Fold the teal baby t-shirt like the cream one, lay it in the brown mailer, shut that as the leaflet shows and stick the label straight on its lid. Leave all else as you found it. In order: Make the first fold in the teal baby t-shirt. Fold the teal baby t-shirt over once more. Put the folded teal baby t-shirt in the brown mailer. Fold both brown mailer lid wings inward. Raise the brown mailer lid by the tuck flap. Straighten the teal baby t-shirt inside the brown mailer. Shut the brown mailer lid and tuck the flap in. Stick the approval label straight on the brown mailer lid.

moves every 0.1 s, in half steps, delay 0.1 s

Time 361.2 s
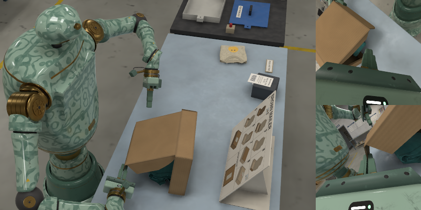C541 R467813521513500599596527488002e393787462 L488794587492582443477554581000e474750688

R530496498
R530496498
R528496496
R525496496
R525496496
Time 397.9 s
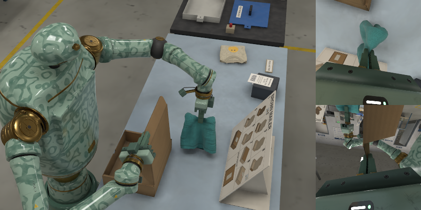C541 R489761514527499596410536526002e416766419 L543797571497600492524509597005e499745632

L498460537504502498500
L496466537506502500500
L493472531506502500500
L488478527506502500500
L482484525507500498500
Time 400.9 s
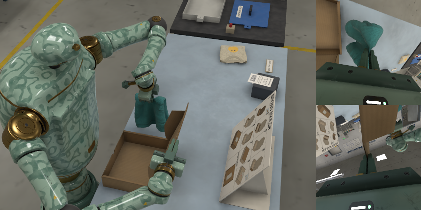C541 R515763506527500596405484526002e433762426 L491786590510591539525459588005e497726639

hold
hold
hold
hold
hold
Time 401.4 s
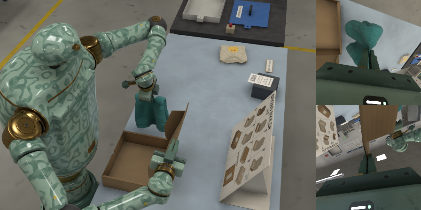C541 R515763506527500596405484526002e433762426 L491786590510591539525460588005e497726639

hold
hold
hold
hold
L497500494504500498500
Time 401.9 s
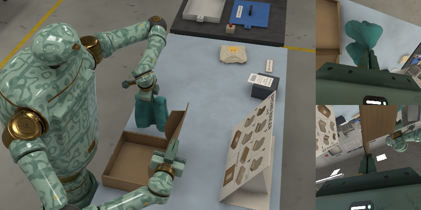C541 R515763506527500596405484526002e433762426 L491786590510591539525460588005e497726639

L494502489507500498500e517484467
L491504478511500497500e528474447
L489504471513500495500e530474427
L488506466511500497500e527474421
L488506466508500497500e522472427
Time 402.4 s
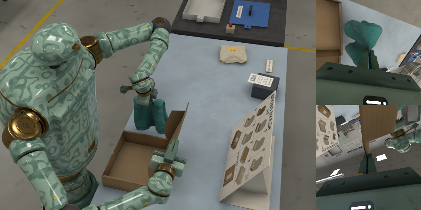C541 R515763506527500596405484526002e433762426 L489787585513587547524451584005e503720624

L489506471508502497500
L491506472507500498500
L489508473504500498500
L489510473504500498500
L491510472
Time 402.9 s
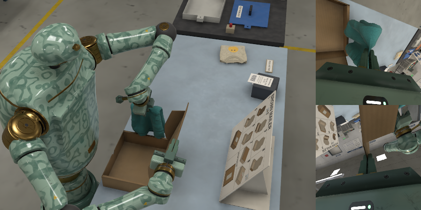C541 R515763506527500596405484526002e433762426 L486789577515584552523446581005e507718608

L492508471503500500500e503488450
L492508473503500500500
L492510473503500500500
L491512475501500499500
L492512476
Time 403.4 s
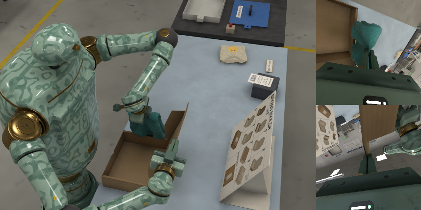C541 R515763506527500596405484526002e433762426 L485792570515582555522443579005e507717596

L492514476
L492516476
L491516478
L492518479
L492520479e499524477
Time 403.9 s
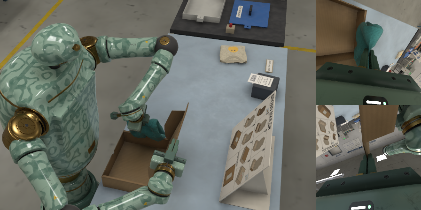C541 R515763506527500596405484526002e433762426 L483796564516582555522443579005e507720588

L492520479e499526480
L494520480
L494522480
L494524480
L492524482
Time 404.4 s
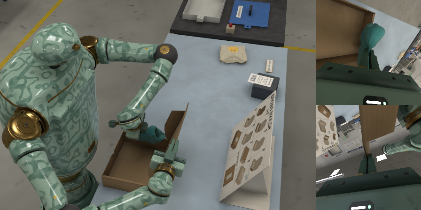C541 R515763506527500596405484526002e433762426 L481802558516582555522443579005e506727582

L495526482
L494530480
L494534480499500501500
L494536480e494540486
L494534483
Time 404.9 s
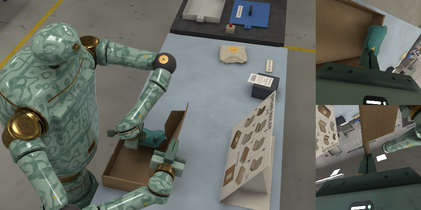C541 R515763506527500596405484526002e433762426 L480810553515582555522443579005e505735577

L494530483
L495524487497500500500
L496516493
L497506497
hold
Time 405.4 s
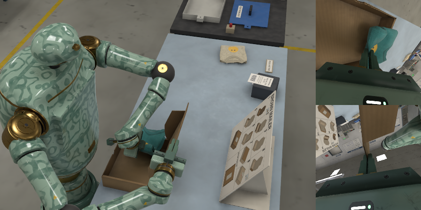C541 R515763506527500596405484526002e433762426 L479817549515583554522444580005e504740575

L500500500
hold
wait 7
L499502499
L499508499
L497514497
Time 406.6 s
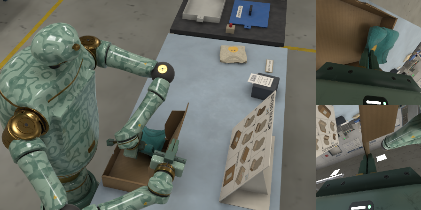C541 R515763506527500596405484526002e433762426 L479818549515583554522444580005e504740575

L497520494497500500500
L497524492
L497526492e494530500
L497524492497502500500
L498522490
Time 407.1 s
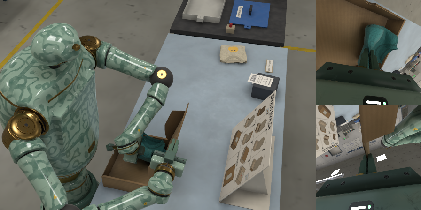C541 R515763506527500596405484526002e433762426 L478824547515584552523446581005e502747574

L497520489497500500500
L494516489
L495508487499500501500
L495504487497500503500
L495504487
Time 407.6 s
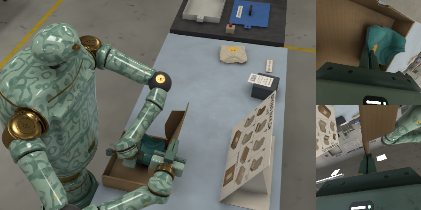C541 R515763506527500596405484527002e433762426 L477828544514585551523447582005e501750573

L495504485497500500500
L494502483
L492502482497500500500
L494502480497500500500
L494502480497500500500
